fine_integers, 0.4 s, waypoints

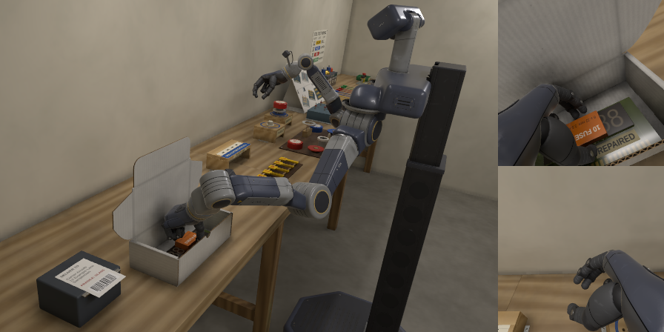R 591 -222 1084, 18 59 -79, 95 -30 0, 30, tips 15 25 124, 24 69 125, 6 70 125, -10 40 66, -22 39 60. L 385 647 898, -1 -26 -97, -100 0 1, 50, tips 15 -14 124, 24 -79 126, 6 -79 125, -10 -40 63, -22 -40 56. Base. Camera -112 1450 1495, 37 -85 -38, -90 -43 9
59076,-22168,108387,-21375,-15745,-7358,2979,1503,2468,12405,2377,6935,12527,596,6959,12515,-989,4017,6589,-2164,3922,5984,38542,64650,89793,20782,-20758,2700,4959,1472,-1434,12427,2421,-7886,12591,647,-7900,12539,-1003,-4027,6254,-2159,-3961,5649,0,0,0

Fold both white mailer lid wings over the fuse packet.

59074,-22161,108391,-21369,-15741,-7362,3023,1515,2362,12420,2382,6941,12525,593,6978,12522,-1060,4015,6576,-2144,3924,5996,38150,64111,94355,20876,-20913,2943,4941,1490,-1418,12428,2425,-7856,12594,643,-7911,12535,-1006,-4032,6540,-2159,-3961,5849,-3,-20,-5
